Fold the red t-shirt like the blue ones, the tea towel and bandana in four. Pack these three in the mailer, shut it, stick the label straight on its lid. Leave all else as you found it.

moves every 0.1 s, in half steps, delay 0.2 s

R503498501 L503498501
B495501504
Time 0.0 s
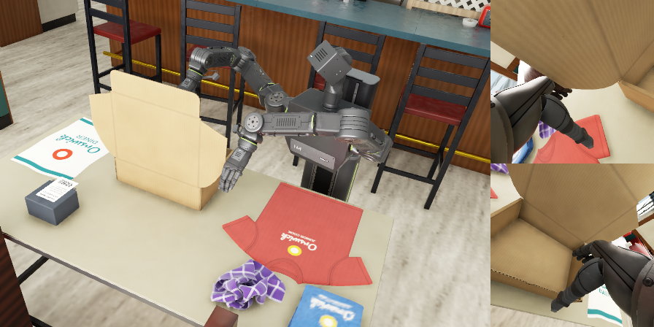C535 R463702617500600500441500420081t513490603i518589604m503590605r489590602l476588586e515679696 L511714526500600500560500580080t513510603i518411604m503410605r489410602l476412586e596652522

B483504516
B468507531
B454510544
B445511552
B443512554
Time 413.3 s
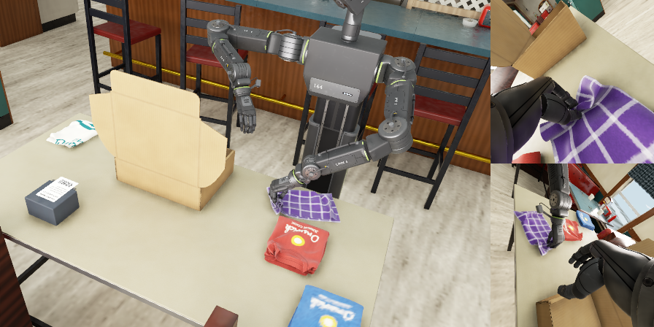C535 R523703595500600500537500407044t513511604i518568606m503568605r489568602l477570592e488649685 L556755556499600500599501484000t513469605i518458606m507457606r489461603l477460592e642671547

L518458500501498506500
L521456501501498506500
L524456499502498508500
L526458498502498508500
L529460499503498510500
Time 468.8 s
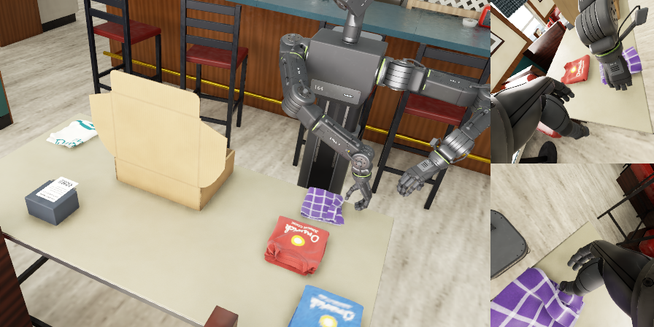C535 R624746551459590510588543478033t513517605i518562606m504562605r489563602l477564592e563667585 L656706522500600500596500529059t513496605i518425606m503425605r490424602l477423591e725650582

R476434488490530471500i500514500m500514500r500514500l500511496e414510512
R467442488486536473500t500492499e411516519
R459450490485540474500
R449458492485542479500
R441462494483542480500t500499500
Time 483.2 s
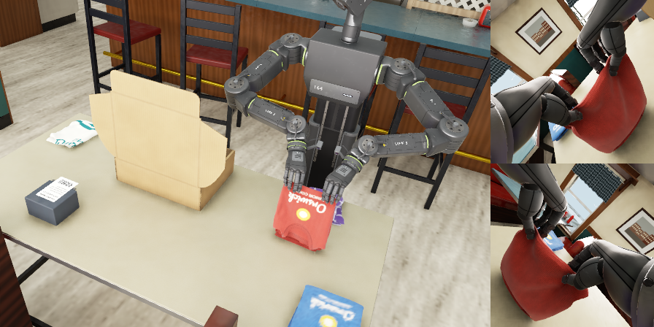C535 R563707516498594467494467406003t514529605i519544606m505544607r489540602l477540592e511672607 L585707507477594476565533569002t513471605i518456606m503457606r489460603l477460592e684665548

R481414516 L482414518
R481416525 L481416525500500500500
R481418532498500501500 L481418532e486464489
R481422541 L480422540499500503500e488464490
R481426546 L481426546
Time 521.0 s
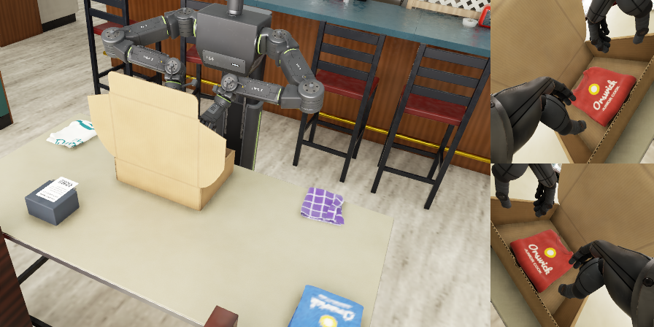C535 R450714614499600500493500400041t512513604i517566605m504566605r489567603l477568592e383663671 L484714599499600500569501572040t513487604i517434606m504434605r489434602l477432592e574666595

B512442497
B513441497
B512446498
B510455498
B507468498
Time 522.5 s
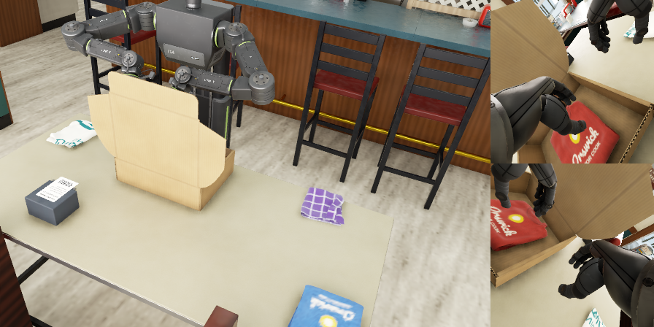C535 R409714622500600500492500400041t512513604i517566605m504566605r489567603l477568592e343663680 L443714607500600500570500571040t513487604i517434606m504434605r489434602l477432592e533666602

hold
hold
R495498503t500496500i500504500m500504500r501504500l500504500 L504498500
R488498504502502499500t500490500i500509500m500510500r501510500l500508499e494484505 L513498498498500501500
R474500506e488470515 L528496493
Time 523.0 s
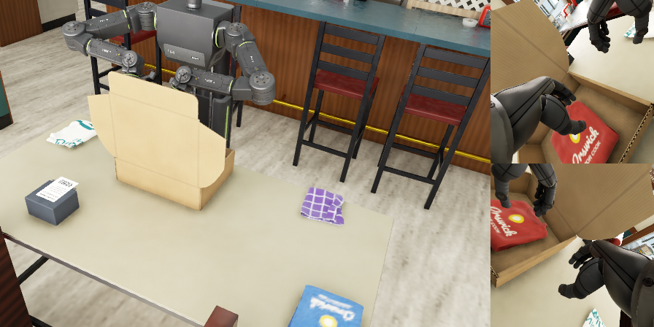C535 R409714622500600500492500400041t512513604i517566605m504566605r489567603l477568592e343663680 L443714607500600500570500571040t513487604i517434606m504434605r489434602l477432592e533666602

R459500507504506500500l501504500 L543494487497500504500
R437502509508508498500 L560492481496500505500
R422504510511510499500 L575490475494498505500
R407508511513510498500l500501500 L588490471492498506500
R401510512513512498500 L600488467492498506500
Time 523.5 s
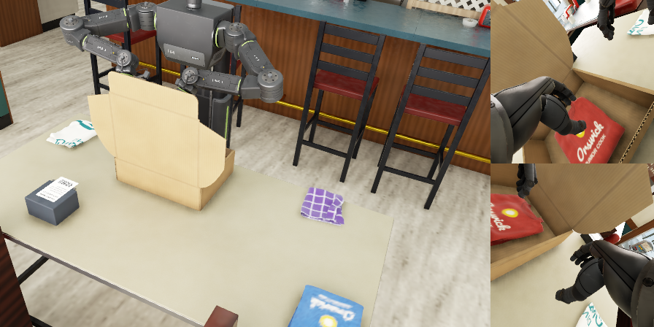C535 R400715623501600504488504401060t512503604i517575605m504576605r490576603l477576591e339658687 L452713603497600497570504571040t513487604i517434606m504434605r489434602l477432592e544663606

R396512512513512498500 L605490464492498506500
R395514511513512498500 L608490465493500508500
R395518509513512498500 L607490463493498508500
R395520506514512497500 L607490463493498508500
R397524505516514496500 L607490463492496506500
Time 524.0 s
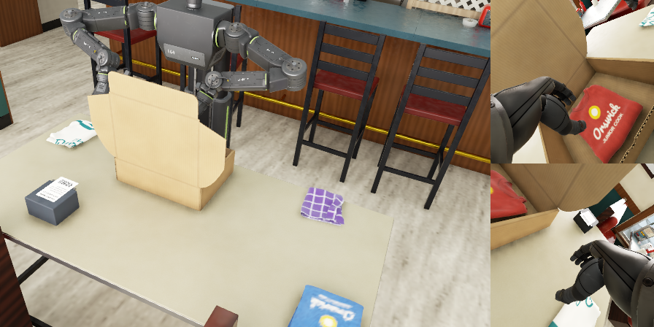C535 R382717625503599512482512402060t512503604i517575605m504576605r490576603l477577591e335656698 L470712597493599493569510571040t513487604i517434606m504434605r489434602l477432592e562657619

R400528502518514495500 L607490463492496506500
R402534501518514495500 L607490463492494506500
R402542498520514494500 L607490463492492506500
R404550497520514494500 L608492465492492506500e533466582
R406556496520514494500 L608492465492492506500
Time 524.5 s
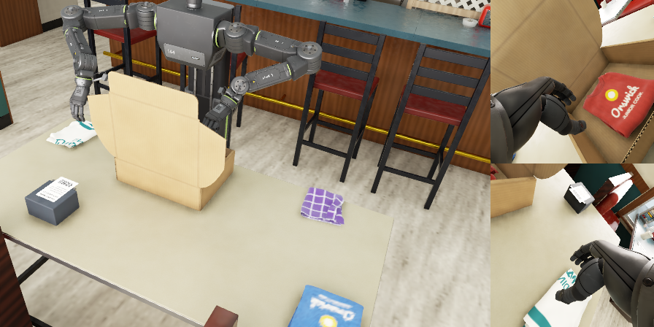C535 R361723626508597523474524407060t512503604i517575605m504576605r490576603l477577591e334655705 L491710589488598487567517572040t513487604i517434606m504434605r489434602l477432592e576648638

R411558496518514495500 L602494466494494505500
R419556494516514496500 L594494468494494505500
R432550494514510497500e509514464 L580494473495494503500
R445542494511508499500e509514469 L565494478495494503500
R461532498509506500500e507508474 L546496485
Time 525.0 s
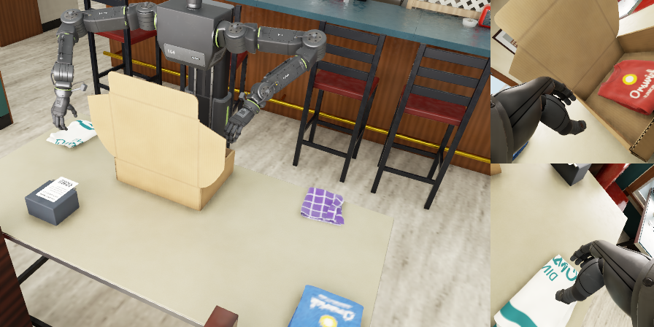C535 R344734625515593534466537414060t512503604i517575605m504576605r490576603l477577591e335658701 L511709582485597482563523574040t513487604i517434606m504434605r489434602l477432592e581640653

R475522499 L532498493496498502500
L519498497
R494504501
R499500503500500500500
hold
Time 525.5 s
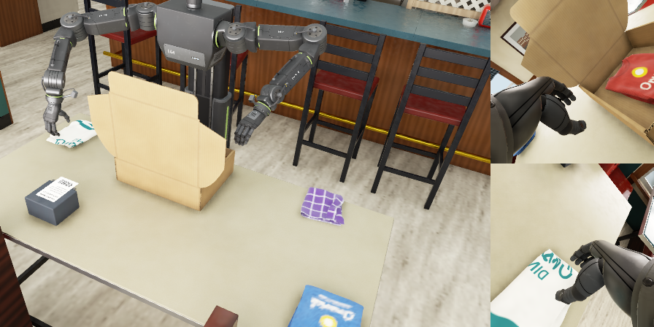C535 R337739625517591539464542417060t512503604i517575605m504576605r490576603l477577591e336659697 L519708579484597479561526575040t513487604i517434606m504434605r489434602l477432592e581636656

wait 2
R500502500498500501500t500506500i500495500m500495500r500496500l500495501
R499506498495500503500
R496512497491500505500m500495500
R495518496485500505500t500505500i500496500m500499500r500496500
R495524494481500507500t501514499i500492500m500497500
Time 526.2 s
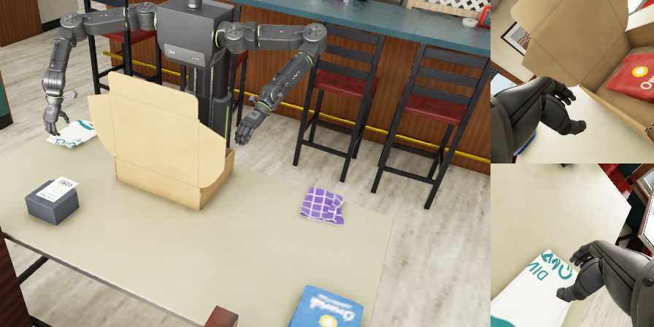C535 R337740624516591538464541416051t512507604i517571605m504571605r490573603l477572592e336660696 L519708579484597479561526575040t513487604i517434606m504434605r489434602l477432592e581635656

R495528494478500509500t500501500i500500501m500499500
R495532496474500511500t500497500
R496534497474500511500
R497536499478500509500
R500536500483500506500
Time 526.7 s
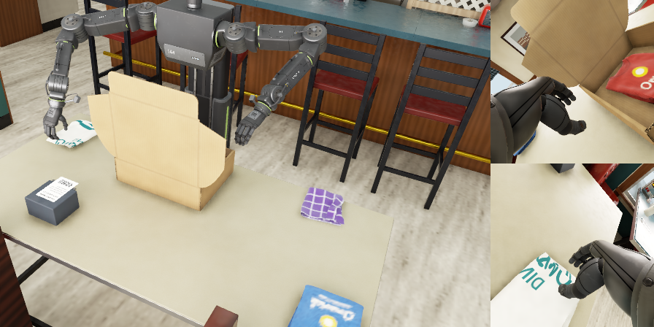C535 R335745622511596525462527412046t513511604i517569606m504569605r490570603l477572592e336662699 L519708579484597479561526575040t513487604i517434606m504434605r489434602l477432592e581635656

R501534502
R501530502
R501522502
R501516502
hold
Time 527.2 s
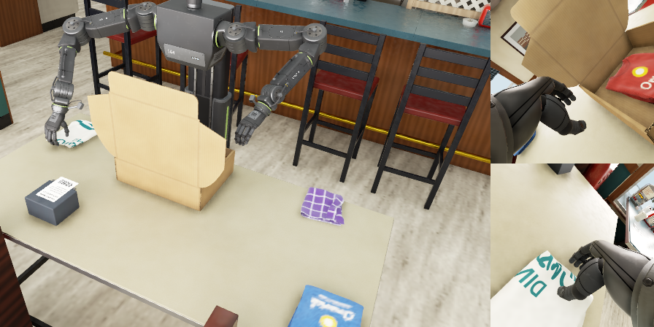C535 R335753622507598516461518410048t512509604i517570606m504570605r490570603l477572592e337666700 L519708579484597479561526575040t513487604i517434606m504434605r489434602l477432592e581635656

hold
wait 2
R499500503t500506500i500496499m500495500r499495500l500496500
R500500504
R500500504502500499500i500496499r500495500
R502500504t500504500i500495500m500495500r500494500l500497500
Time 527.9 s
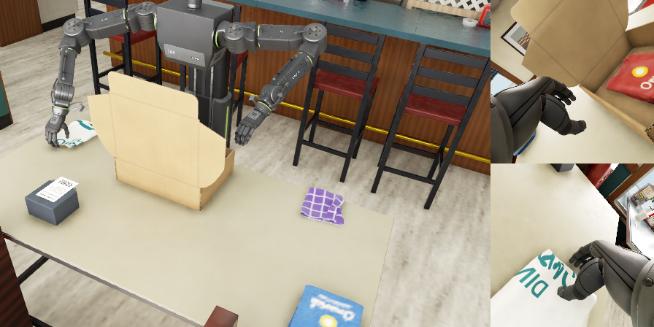C535 R335754622507598516461518410047t512510604i517569606m504569605r490569603l477571592e337667700 L519708579484597479561526575040t513487604i517434606m504434605r489434602l477432592e581635656

Rt500504500m500495500r500494500l500496500
R502500504502500499500i500496500r500494500
Rt500503500i500496500m500495500r500494500l500497500
R502500504502500499500t500503500i500496500m500495500r500494500l500497500
R502502504502500499500t500503500i500496500r500494500l500496500
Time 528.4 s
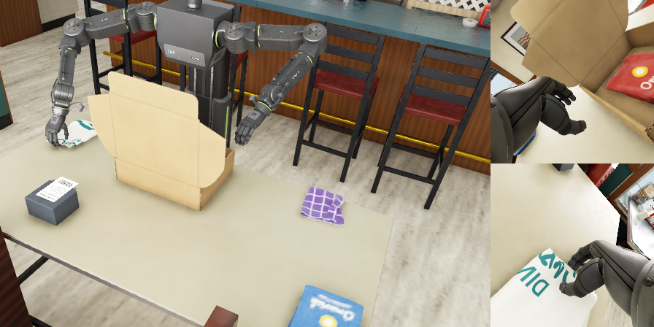C535 R335754622508598517461519410031t513517604i517562605m504560605r489559603l477564592e337667700 L519708579484597479561526575040t513487604i517434606m504434605r489434602l477432592e581635656

Rt500504500i500496500m500495500r500494499l500496500
R502502504502500499500i500496500m500495500r500494499l500496500
Rt500504500i500496500m500495500r500494500l500495500
R500500504502500499500t500504500i500496500m500495500r500495500l500495500
R500500504502500499500t500504500i500496500m500495500r500495500l500495500
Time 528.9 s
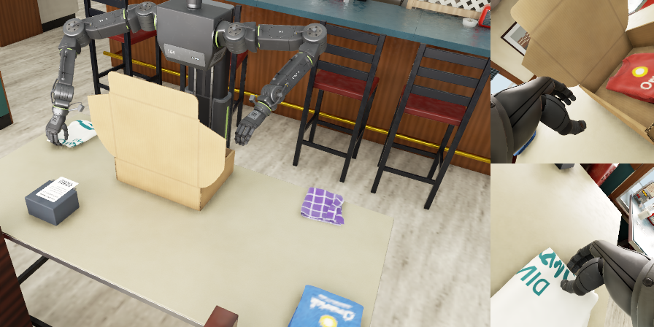C535 R336755623508598518461520410021t513521604i517556605m504554605r489551602l477560592e337667700 L519708579484597479561526575040t513487604i517434606m504434605r489434602l477432592e581635656

Rt500504500i500496500m500495500r500494500l500494500
R501500502502500499500t500504500i500496500m500495500r500495500l500494500
R501500502t500504500i500496500m500495500r500495500l500494500
R501500502502500499500t500504500i500496500m500495500r500495500l500494500
Rt500504500i500496500m500495500l500494500
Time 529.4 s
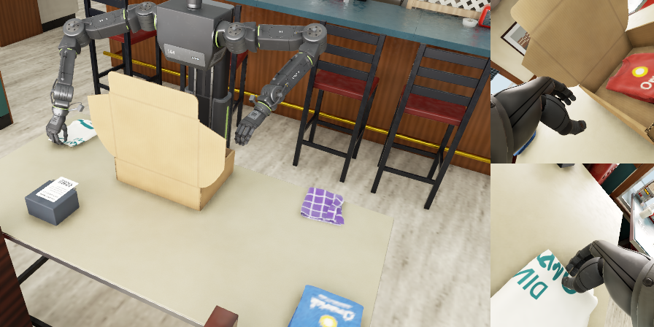C535 R336755623509598519461521410010t513527604i517550605m504547605r489543602l477551592e337667699 L519708579484597479561526575040t513487604i517434606m504434605r489434602l477432592e581635656

Rt500504500i500496500m500494500l500494500
Rt500505500i500495500l501494499
Rt500506500i500495500
Rt500506500i500494499
Rt500506500i500494499m500498499l500499500
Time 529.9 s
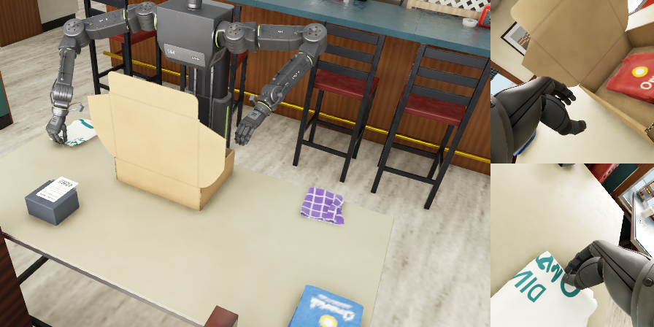C535 R336755623509597520461522411000t513532605i517544606m504540606r489538602l477541592e338667699 L519708579484597479561526575040t513487604i517434606m504434605r489434602l477432592e581635656

Rt500507499
Rt500509497m500497498
Rt502519492i499491496m500494497
Rt503527486i498485493m501492495
Rt504527485i498484492
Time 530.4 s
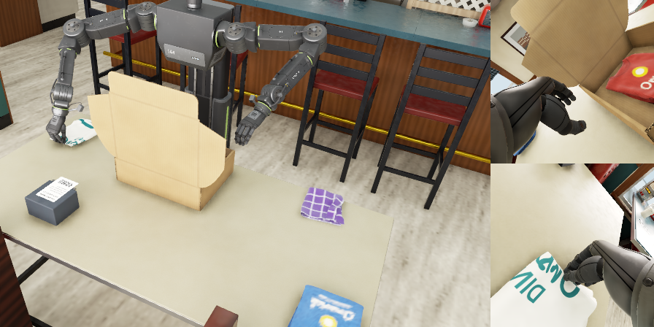C535 R336755623509597520461522411000t512535606i518542605m503539606r489538602l477540592e338667699 L519708579484597479561526575040t513487604i517434606m504434605r489434602l477432592e581635656

Rt504524487
Ri497484493
hold
hold
Rt504522488
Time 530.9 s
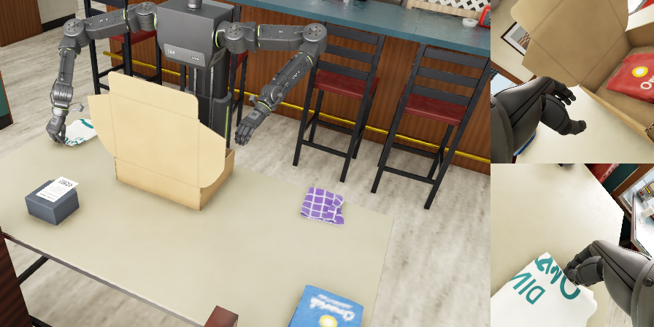C535 R336755623509597520461522411000t512542603i519542605m502537605r489538602l477540592e338667699 L519708579484597479561526575040t513487604i517434606m504434605r489434602l477432592e581635656

hold
hold
R500484500i497485493
R500472500
R499470498
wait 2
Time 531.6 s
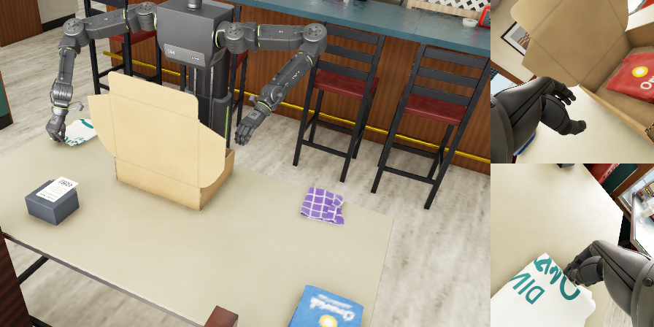C535 R336753623509598520461522411000t511542603i518540605m502538605r489538602l477540592e337666699 L519708579484597479561526575040t513487604i517434606m504434605r489434602l477432592e581635656

hold
hold
Rt501495502i499501501m501504501r500504500l500504500
Rt501493502i500503501m501505501r500506500l500505500
R500498504498500501500t500484502i501512503m500513502r499512501l498513502
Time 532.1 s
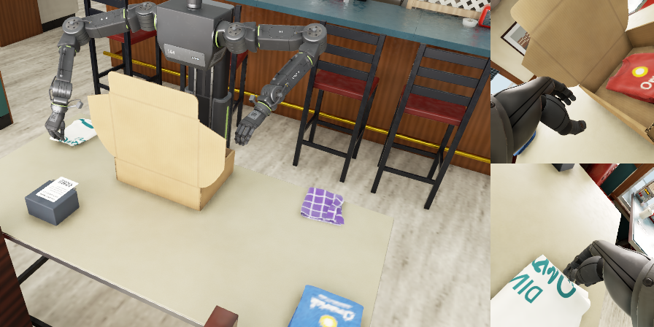C535 R336751623509597520461522411000t511542603i518540605m502538605r489538602l477540592e337665700 L519708579484597479561526575040t513487604i517434606m504434605r489434602l477432592e581635656

R502496508495500503500t500474501i502522502m498525502r499524501l498520502
R505494513489500505500t499469500i501525500m499531502r500524500l500524500
R508494516486500507500t500478499i499519499m501520499r501517499l501519499
R508492521482500509500i499513498m502511498r501510499l501512498e494494532
R509492522479500508500i499505498m501503498r501506499l501506499
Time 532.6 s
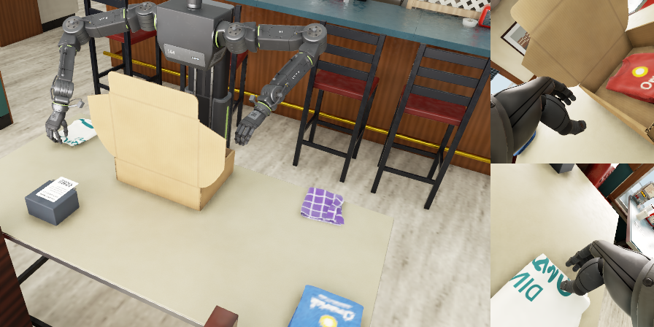C535 R336751624507598516461517410043t511511604i519566608m502568607r489565603l476567593e336665703 L519708579484597479561526575040t513487604i517434606m504434605r489434602l477432592e581635656

R508492521479500508500t501499500
R509492518483500506500i499499499
R507494514487500505500
R505496509490500503500
R503498505
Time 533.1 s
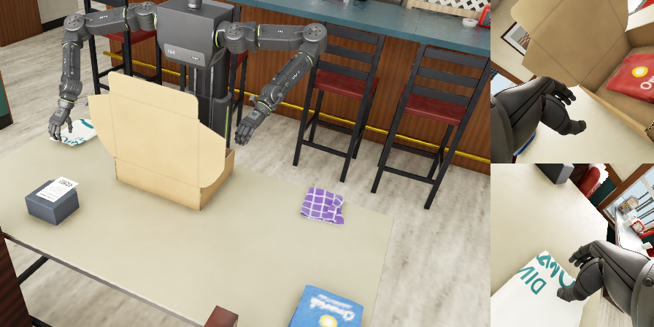C535 R337749627501600504460504408051t512507604i518570606m503571605r490571602l477573592e336665710 L519708579484597479561526575040t513487604i517434606m504434605r489434602l477432592e581635656

Rt500501500
R501498502
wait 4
R501506502
R502514504
R503524505
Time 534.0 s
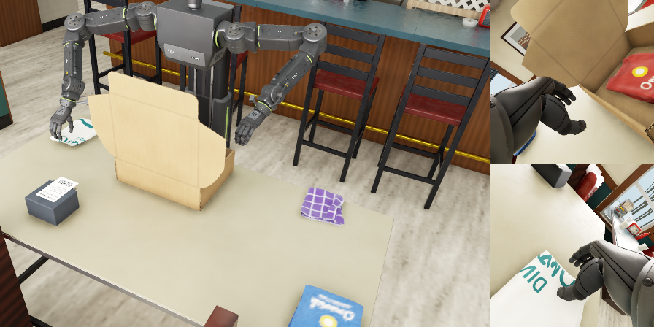C535 R338749627501600501460502408050t512508604i518570606m503571605r490571602l477573592e336665711 L519708579484597479561526575040t513487604i517434606m504434605r489434602l477432592e581635656

R504532507
R504532507
R504528507
hold
hold
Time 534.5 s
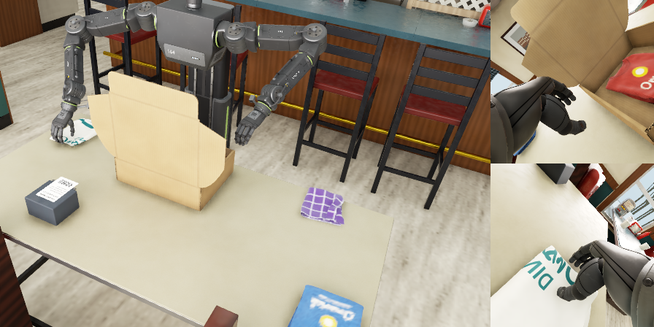C535 R338755628501600501460502408050t512508604i518570606m503571605r490571602l477573592e336668710 L519708579484597479561526575040t513487604i517434606m504434605r489434602l477432592e581635656

hold
Rt501499501
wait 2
R499506498t501505500i500496499m500495500r500495500l500495500
R498506496t501504500i500496500
R496506493i500496500m500495500r500495500l500495500
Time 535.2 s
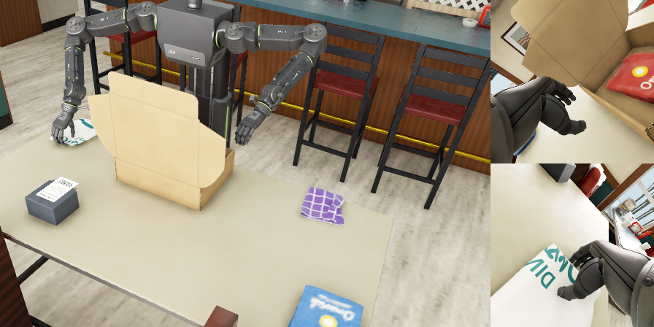C535 R338755628501600502460502408049t512509605i518570606m503570605r490570602l477572592e336668710 L519708579484597479561526575040t513487604i517434606m504434605r489434602l477432592e581635655

R494504492t501505500i500495500m500495500r500495500l500495500
R494504492t501505500i500495500m500495500r500495500l500495500
R494504492t501500500i500495500m500495500r500495500l500495500
R495504494i500495500m500495500r500495500l500495500
R496504493i500495500m500495500r500495500l500495500
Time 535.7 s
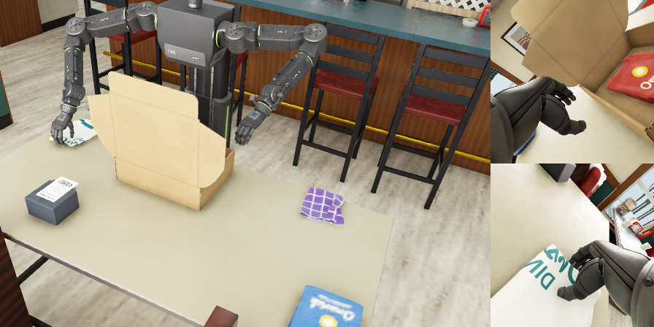C535 R338755627501600502460502408042t512508604i518563605m503563605r490563602l477564592e337668709 L519708579484597479561526575040t513487604i517434606m504434605r489434602l477432592e581635655

R496504493i500495500m500495500r500496500l500495500
R496504493t501502500i500495500m500495500r500496500l500495500
R496504493i500494500m500495500r500496500l500495500
R495504496i500494500m500495500r500496500l500495500
R495504496i500494500m500495500r500496500l500494500
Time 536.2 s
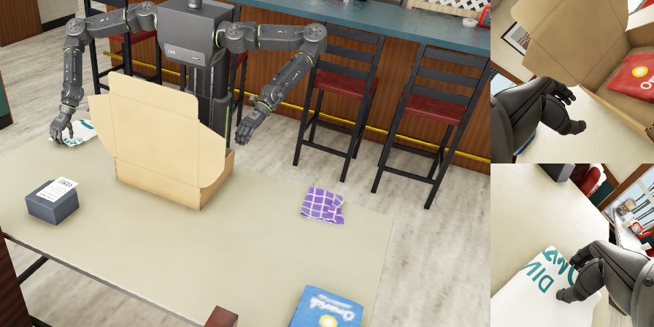C535 R337755625501600502460502408039t512504604i518556605m503555605r490556602l476556592e337668707 L519708579484597479561526575040t513487604i517434606m504434605r489434602l477432592e581635655

R495504496i500494500m500495500r500496500l500494500
R497504495i500494500m500495500r500496500l501494500
R497504495i500494500m500495500r500496500l501494500
R495504496i500493500m500495500r500496500l500494500
R496504497i500493499m500494500r500496500l500494500
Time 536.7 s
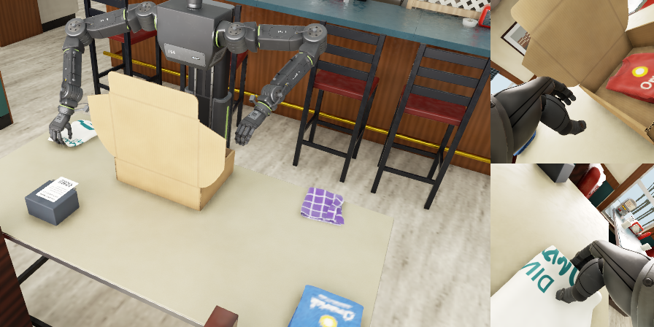C535 R336755623501600502460502408032t512504604i518548606m503548605r490550602l477548592e337669706 L519708579484597479561526575040t513487604i517434606m504434605r489434602l477432592e581635655

Ri500493498m500494499r500495500l500495500
Rm500494499r500495500
Rt501512500i500498499m500499499r500493500
Rt501523498i499494498m501497498r500494500
Rt502533494i499489495m501495497
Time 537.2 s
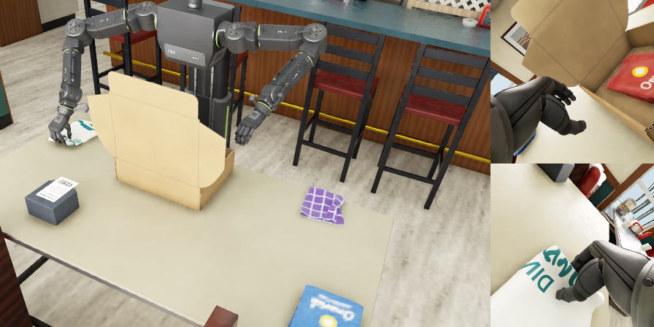C535 R336755623501600502460502408023t512504604i518539604m503540605r490544602l477540592e337669705 L519708579484597479561526575040t513487604i517434606m504434605r489434602l477432592e581635655

Rt503533492i498487493m501492497
Rt503525493i499489494m500492498
Rt503524493
hold
Rt503524492m499495497
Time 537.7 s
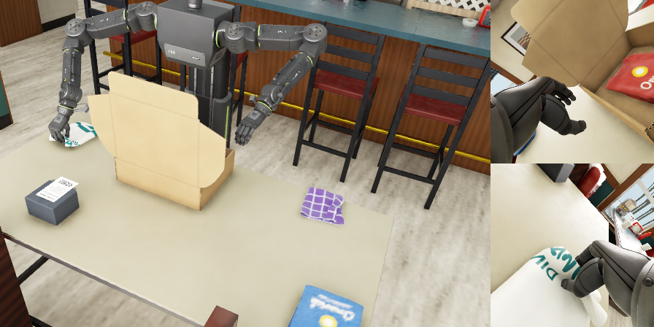C535 R336755623501600502460502408001t513522603i517536603m505536604r490539602l477540592e337669705 L519708579484597479561526575040t513487604i517434606m504434605r489434602l477432592e581635655

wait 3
R501502502
R501496502500500500500
R502486504502500499500
R501472506
R504460512504500498500t503524491
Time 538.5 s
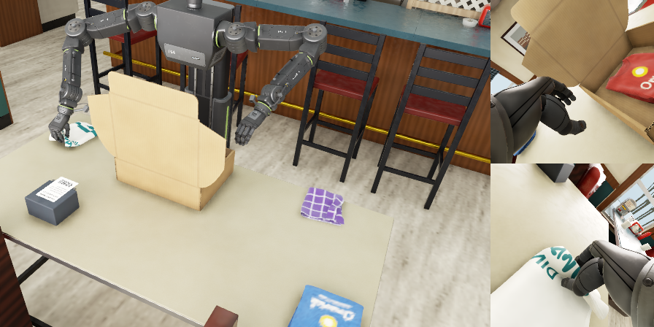C535 R336755623501600502460502408001t513523604i517537604m505536604r490539602l477540592e337669706 L519708579484597479561526575040t513487604i517434606m504434605r489434602l477432592e581635655

R505452515504500498500
R508448516
R505448515504500498500e491466518
R508448516504500498500
R506448517504500498500
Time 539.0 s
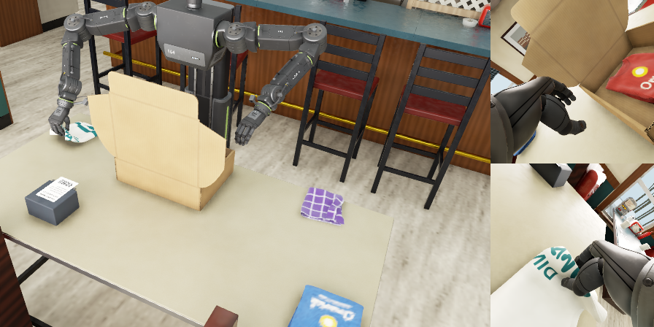C535 R337747625502600504460504409001t513523604i517537604m505536604r490538602l477540592e336665709 L519708579484597479561526575040t513487604i517434606m504434605r489434602l477432592e581635656

R508450521504500498500
R508450521
R509450522504500498500
R509450522
R509454522
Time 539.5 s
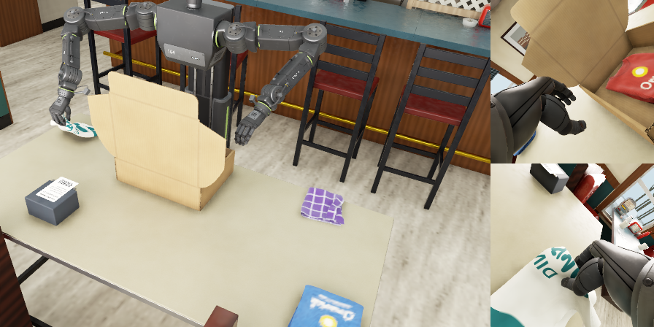C535 R338736629503600506460507409001t513523604i517537604m505536604r490538602l477540592e334658715 L519708579484597479561526575040t513487604i517434606m504434605r489434602l477432592e581635656

R509460518
R506470517502500499500
R505480511
R502488508502500499500
R502494504
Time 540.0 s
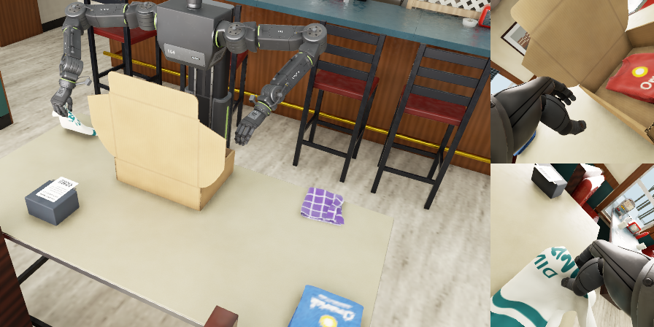C535 R340729632503600507460508409001t513523604i517537604m505536604r490538602l477540592e334656719 L519708579484597479561526575040t513487604i517434606m504434605r489434602l477432592e581635655

hold
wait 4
R502494504
R503486505
R505474511502500499500
R507460514504500498500
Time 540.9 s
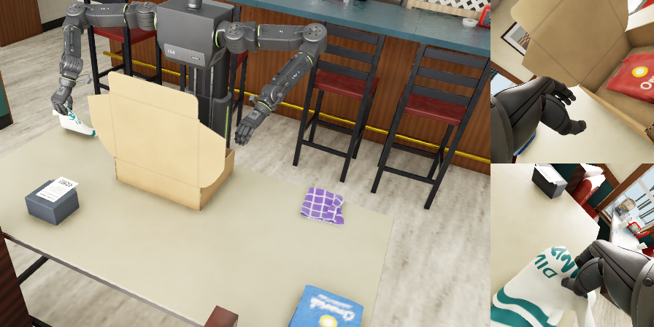C535 R340728632504600508460509409001t513523604i517537604m505536604r490538602l477540592e334655720 L519708579484597479561526575040t513487604i517434606m504434605r489434602l477432592e581635655

R512444519505500497500
R515430521507500496500
R523416524507500496500
R528408524509500495500
R533404521509500495500
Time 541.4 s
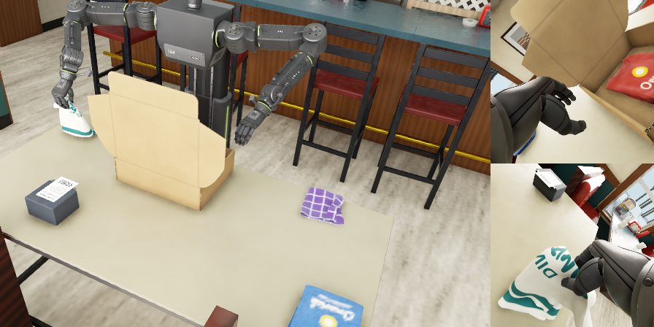C535 R342720635505599510460511409001t513523604i517537604m505536604r490538602l477540592e334652723 L519708579484597479561526575040t513487604i517434606m504434605r489434602l477432592e581635655

R538402517
R546404510505498497500
R554408504
R562412498
R567418491502500499500e496478457
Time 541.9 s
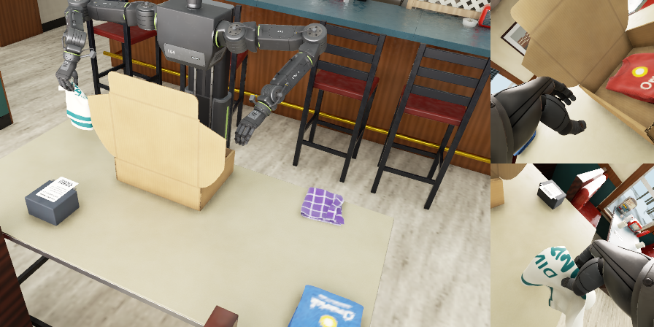C535 R349699639507599515460516410001t513523604i517537604m505536604r490538602l477540592e334648726 L519708579484597479561526575040t513487604i517434606m504434605r489434602l477432592e581635655

R573424485e495472446 Le499498498
R579430482e499458436
R584436480e500448433
R587444478e506432428
R594456477e512424422
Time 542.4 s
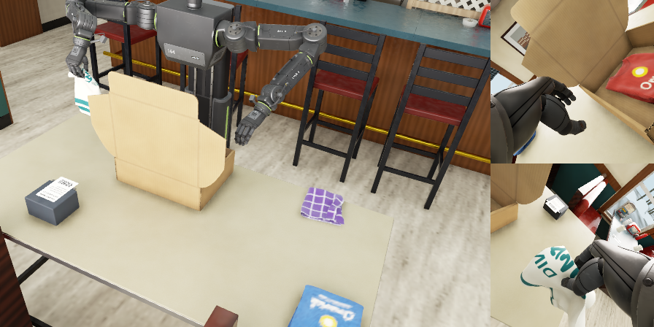C535 R362685637507599515460517410001t513523604i517537604m505536604r490538602l477540592e334644719 L519708579484597479561526575040t513487604i517434606m504434605r489434602l477432592e581635655

R598468477e519420418
R599480474500498500500e526418415
R601488473498498501500e536416412
R600492472e547412411
R603494472498498501500e558410412
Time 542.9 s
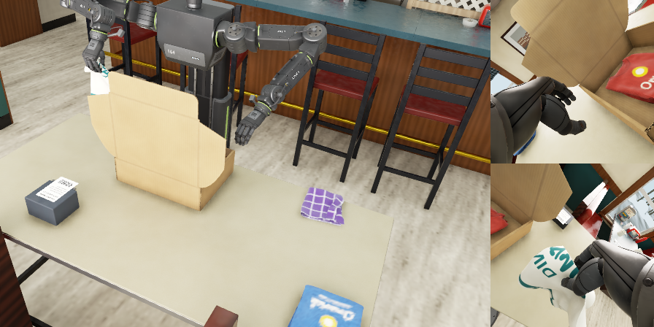C535 R382677631507599516461517410001t513523604i517537604m505536604r490538602l477540592e337626700 L519708579484597479561526575040t513487604i517434606m504434605r489434602l477432592e581635655

R602494471497498499500e571408415
R602496471497498499500e582408418
R599496470497498499500e588418422 L499498503
R599496470e586438422
R599496470497498499500e584460422
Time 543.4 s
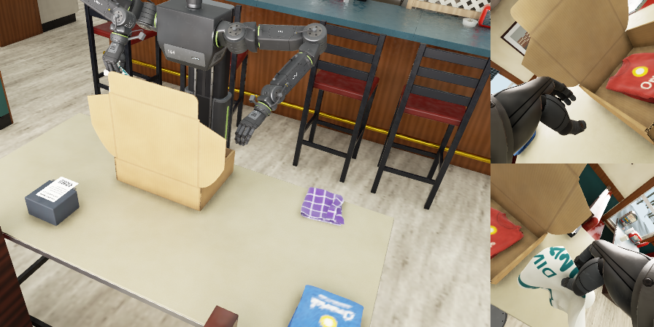C535 R403676624506599515462516409001t513523604i517537604m505536604r490538602l477540592e351608683 L519708579484597479561526575040t513487604i517434606m504434605r489434602l477432592e581635655

R599498470497498499500e580476423
R600498472497496499500e582484427
R600500472e585488430
R602502471e592484438
R602504471497498499500e593490441
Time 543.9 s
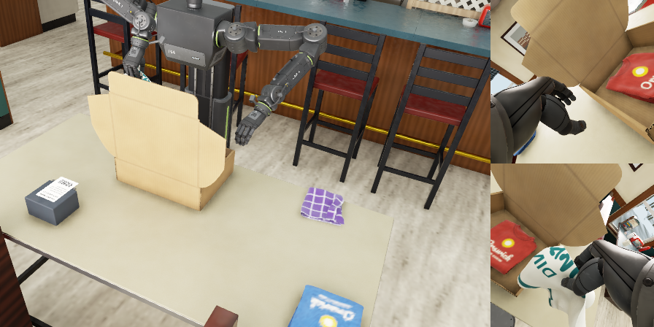C535 R420676618505599514463515408001t513523604i517537604m505536604r490538602l477540592e365602670 L519708579484597479561526575040t513487604i517434606m504434605r489434602l477432592e581635655

R600508472e595498445
R600510472e592508447
R598514472499498498500e590516447
R597520471e582532445
R594528472e570556440
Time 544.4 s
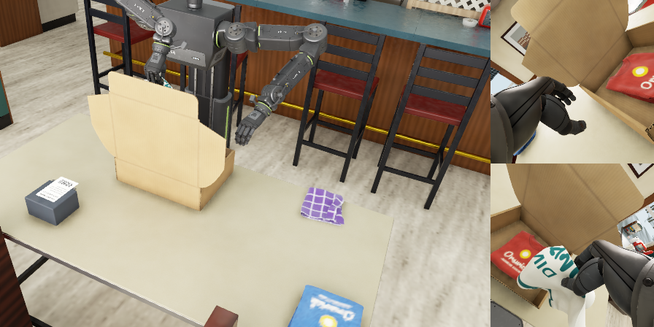C535 R441677612505599513464514408001t513523604i517537604m505536604r490538602l477540592e383601658 L519708579484597480561526575040t513487604i517434606m504434605r489434602l477432592e581635655

R589536473497498499500e561578435
R578546476e549596437
R564556481e545590448
R549556486e535584459
R536552491e527574469
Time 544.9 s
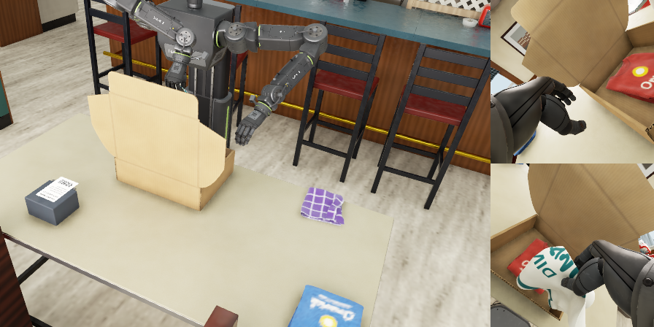C535 R461684605504599513465514407001t513523604i517537604m505536604r490538602l477540592e399615644 L519708579484597479561526575040t513487604i517434606m504434605r489434602l477432592e581635655

R522538495
R513526498
R505514502500500500500
hold
hold
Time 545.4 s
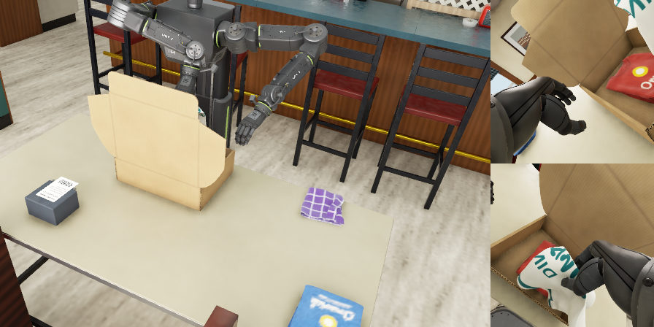C535 R467692603505599513465514407001t513523604i517537604m505536604r490538602l477540592e403625640 L519708579484597479561526575040t513487604i517434606m504434605r489434602l477432592e581635655

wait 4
R497498504
hold
hold
hold
R499502503
